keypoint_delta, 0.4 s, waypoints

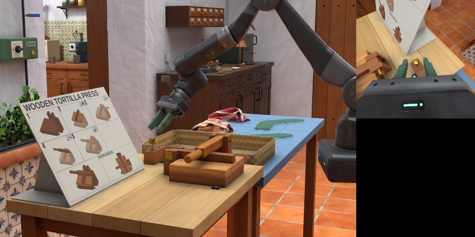R -77 345 1817, -59 69 -41, -59 -3 80, 42. Base. Camera 468, 0 17 99, 100 0 0

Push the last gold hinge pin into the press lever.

R490535492501499499501499499 B500500500
